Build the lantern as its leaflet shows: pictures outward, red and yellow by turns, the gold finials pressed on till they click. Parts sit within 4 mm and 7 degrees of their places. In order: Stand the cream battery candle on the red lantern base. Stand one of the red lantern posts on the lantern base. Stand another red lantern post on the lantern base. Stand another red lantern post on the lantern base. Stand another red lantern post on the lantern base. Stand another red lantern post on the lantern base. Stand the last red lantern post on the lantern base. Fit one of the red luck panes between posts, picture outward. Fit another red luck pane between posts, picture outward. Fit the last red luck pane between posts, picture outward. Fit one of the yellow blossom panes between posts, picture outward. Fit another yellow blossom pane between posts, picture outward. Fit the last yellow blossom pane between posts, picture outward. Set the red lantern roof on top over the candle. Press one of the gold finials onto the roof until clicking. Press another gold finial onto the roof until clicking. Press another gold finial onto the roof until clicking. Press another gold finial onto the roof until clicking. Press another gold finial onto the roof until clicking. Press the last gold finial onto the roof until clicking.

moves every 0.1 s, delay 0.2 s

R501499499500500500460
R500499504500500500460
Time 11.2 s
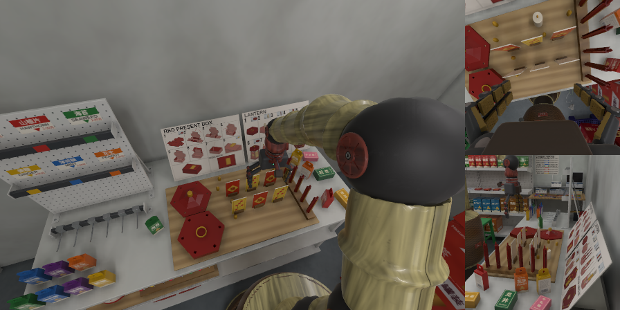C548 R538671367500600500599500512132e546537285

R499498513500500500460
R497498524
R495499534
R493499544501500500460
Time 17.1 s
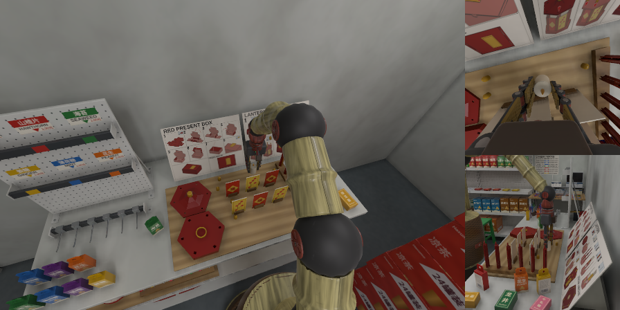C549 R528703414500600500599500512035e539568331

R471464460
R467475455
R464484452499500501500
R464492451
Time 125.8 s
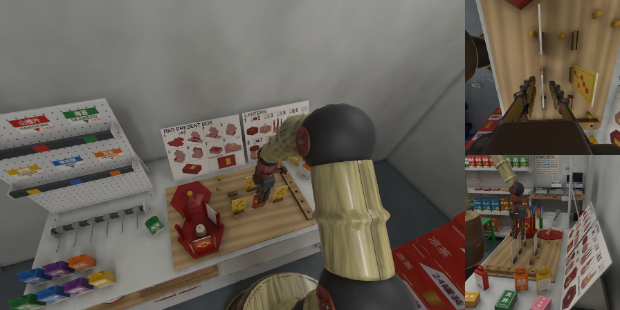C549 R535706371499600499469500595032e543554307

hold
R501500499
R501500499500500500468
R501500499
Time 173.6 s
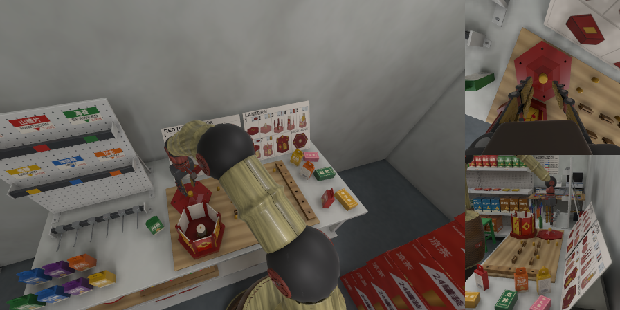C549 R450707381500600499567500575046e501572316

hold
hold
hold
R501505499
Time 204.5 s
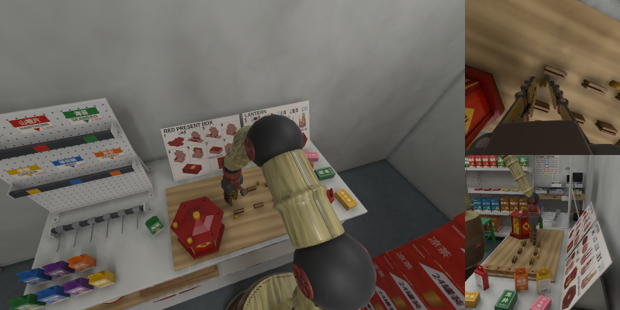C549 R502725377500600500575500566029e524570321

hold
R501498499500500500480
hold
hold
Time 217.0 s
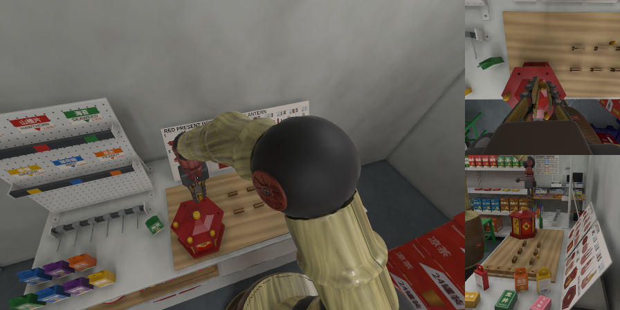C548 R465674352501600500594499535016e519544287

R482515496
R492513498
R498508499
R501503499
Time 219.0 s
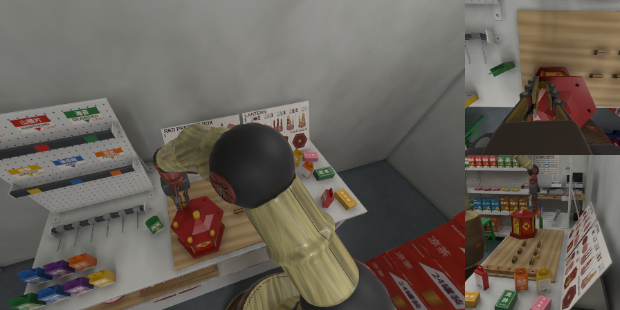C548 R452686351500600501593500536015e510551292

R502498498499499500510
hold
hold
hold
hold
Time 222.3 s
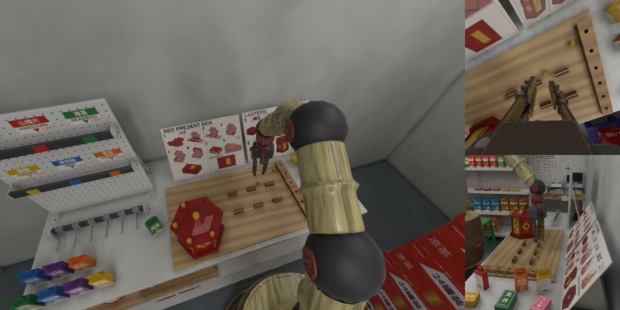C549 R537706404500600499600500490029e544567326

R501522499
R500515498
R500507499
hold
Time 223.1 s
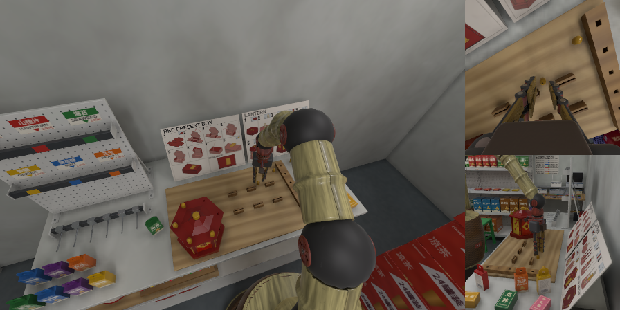C549 R537718405500600500599500488029e544573331

R500516499
R500515500
R501510499
R501505499
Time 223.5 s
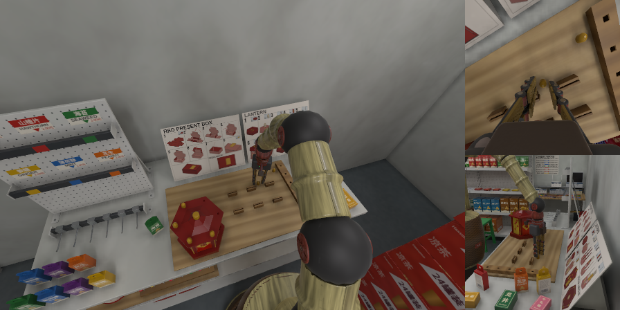C549 R537725405500600500599500488029e543577334

hold
hold
R501498499500500500480
hold
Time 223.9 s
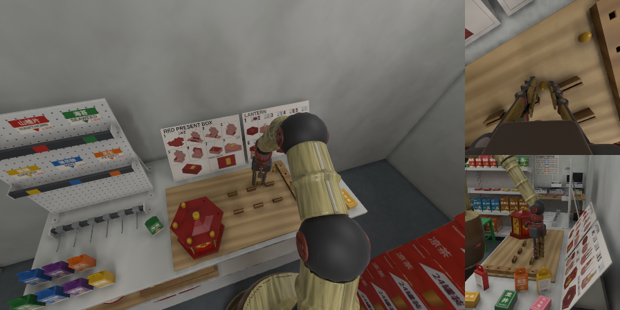C549 R537726405500600500599500488029e543578335

hold
hold
hold
hold
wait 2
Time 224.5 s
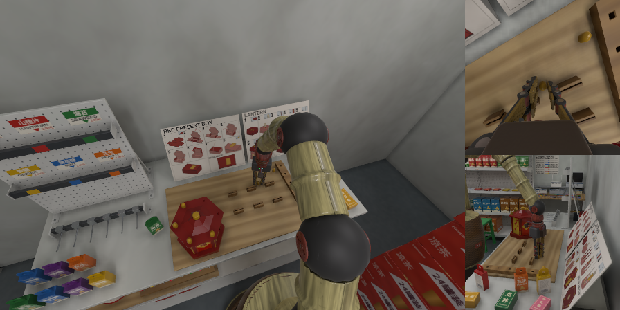C549 R537726405500600500599500488017e543578334

hold
hold
hold
hold
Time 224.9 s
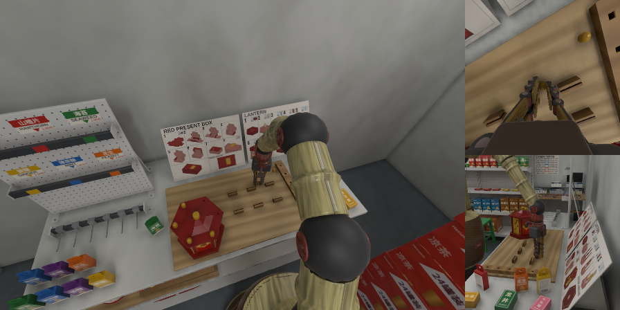C549 R537726405500600500599500488015e543578335

R500490499
R500479499
R500465498
R498455497500499500500
R495447495
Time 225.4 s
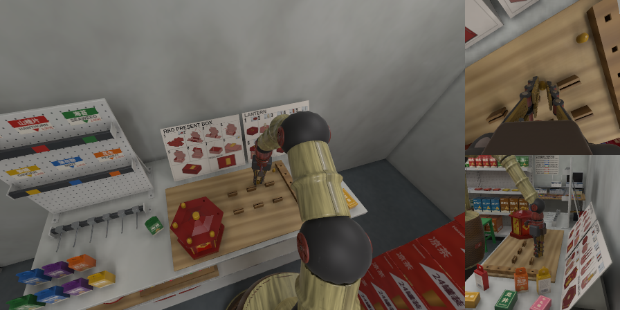C549 R537721404500600500599500488015e543573331

R491443493500498500500
R485443489
R480445485499498500500
R473452479499497500500
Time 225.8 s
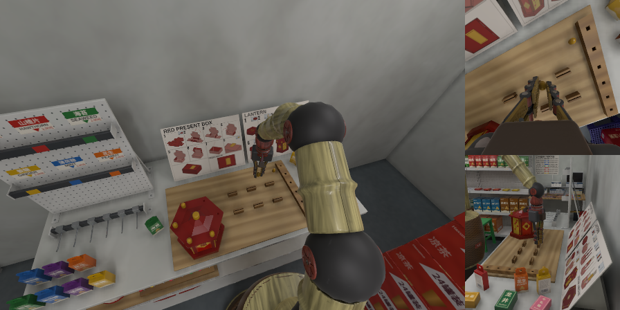C549 R534698402500600501600500491015e542560319

R467458474499497500500
R461468470499498500500
R457477467499498500500
R454487465499497501500
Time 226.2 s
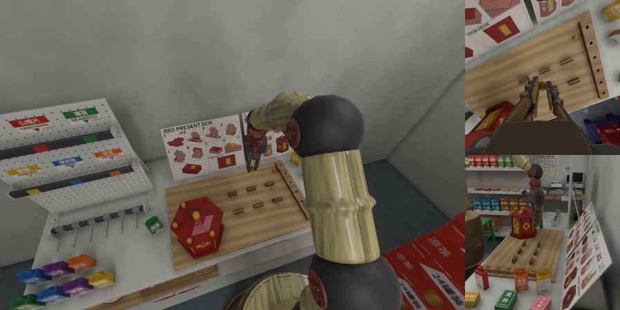C549 R521679393500600501600500494015e538549305

R453493465499497501500
R454497464499498501500
R454499463499498501500
R454501464499498501500
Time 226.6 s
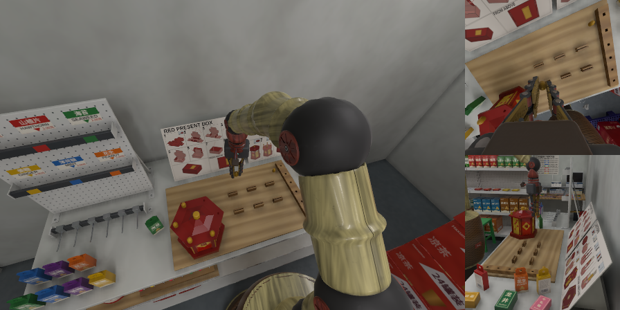C549 R501674379501600501600499498015e532545296

R456503466499498501500
R461505470
R468507474499499501500
R477509481
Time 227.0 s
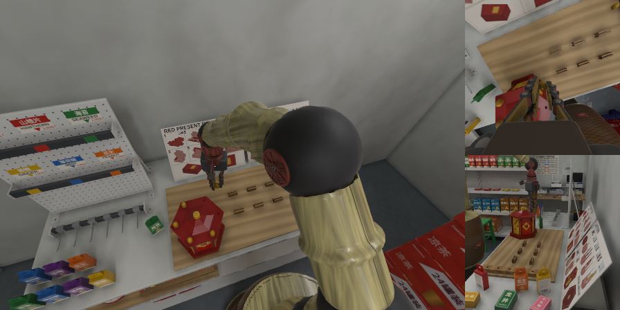C548 R482675364501600501600499501015e525544290

R485510487500499501500
R493509493
R498505497
R500501499
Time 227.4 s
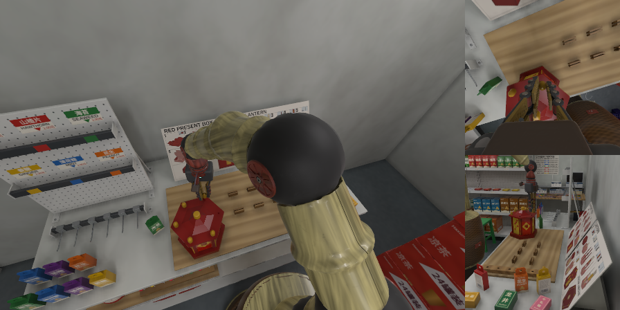C548 R473680357501600500600499502015e522546290

hold
R501499499
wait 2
R502500499
R503503499
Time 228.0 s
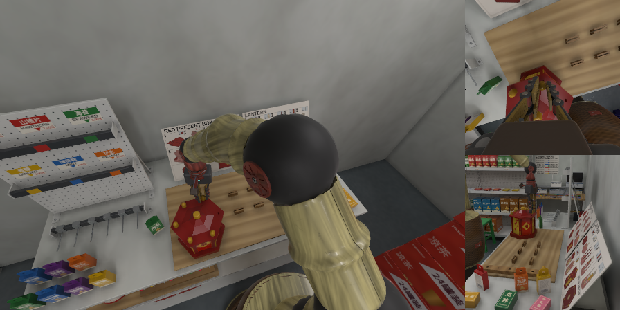C548 R473681357500600500600500502015e521546290

R503504499
R502504499
R502504499
R501504499
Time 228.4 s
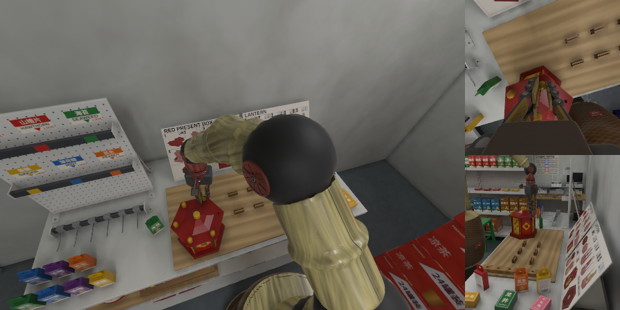C548 R473683357500600500600500502015e521547291

R501504499
R501504499
R502506498
R502508498
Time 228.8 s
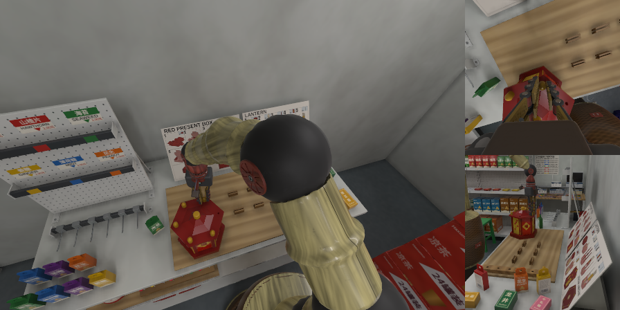C548 R473685357500600501600500502015e520547292

R501508498
hold
hold
hold
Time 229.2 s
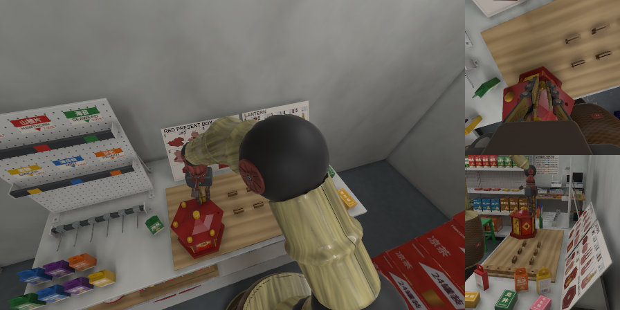C548 R472685358500600501600500502015e519548293

R503503497
R503499497499500500510
R502498498
hold
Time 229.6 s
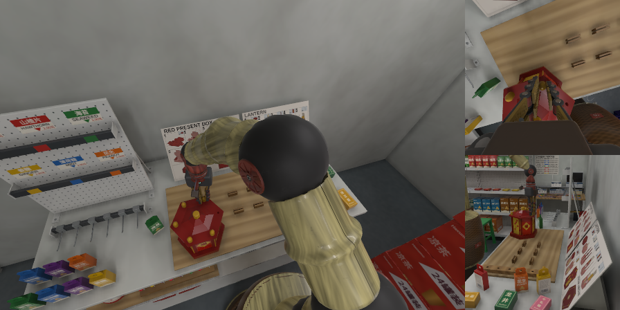C548 R473685357500600500600500502015e520548293

hold
hold
hold
hold
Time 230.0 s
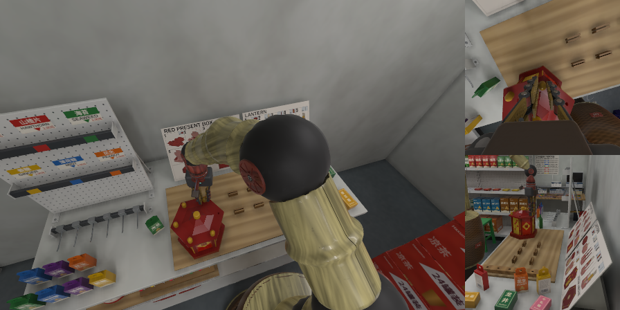C548 R473685357500600500600500502025e520547292

hold
R501489499
R502479500
R507469504500502500500
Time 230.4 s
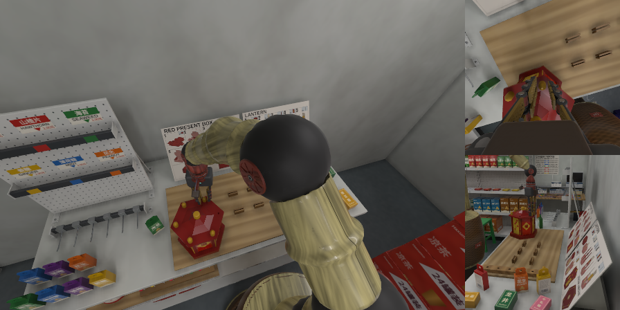C549 R473684357500600500600500502026e521547291

R516466510500503500503
R530474522500505500500
R543487532500507500500
R548496537500509500500
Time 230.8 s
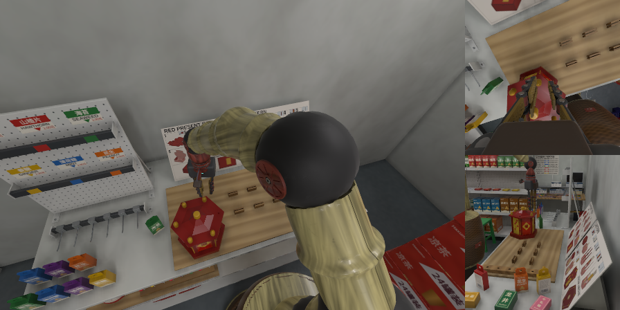C548 R480672362500600500600500498026e527543289

R549499538500511499500
R550499537500512499500
R550499536501512499500
R550499536501512499500
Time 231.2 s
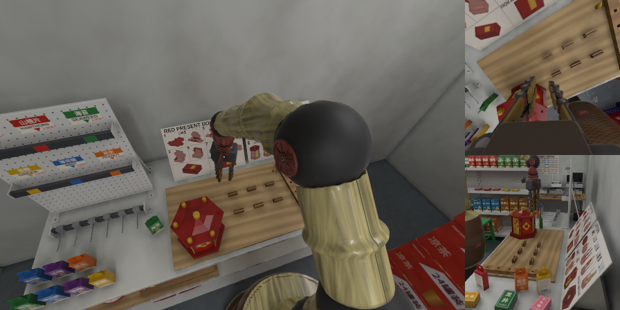C549 R500671378499600499598501482029e533545296

R550499536501513499500
R550499537501513499500
R550500538501514499500
R549502537500514499500
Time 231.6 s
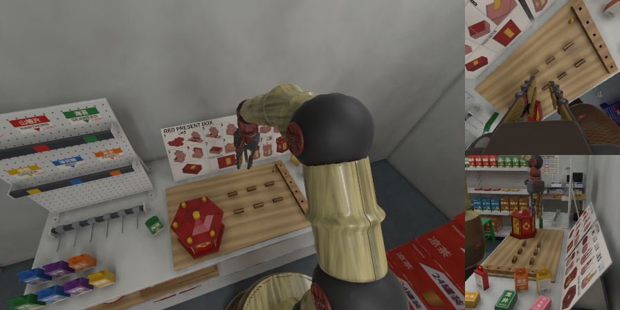C549 R521671395499600500593501464029e539548305

R549504537500514499500
R548511536501514499500
R547519534501513499500
R542529530501513499500
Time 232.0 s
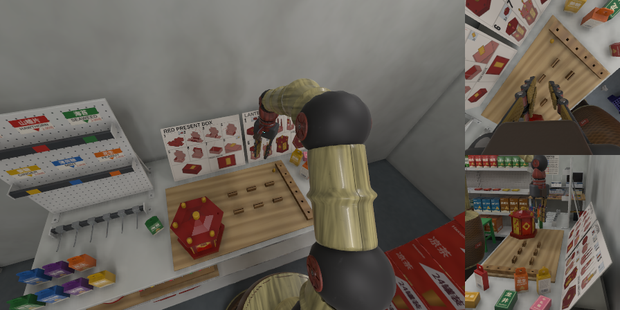C549 R541673411500600499584500445029e546555318

R537539527501512499500
R529548521501511499500
R522553516501510500500
R514553509502509500500
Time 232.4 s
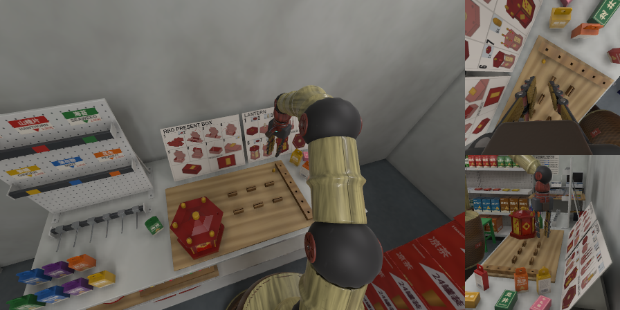C549 R556689423500600499573499431029e553569331

R509549505502507499500
R504540502501505499500
R501533500501504500500
R500523499
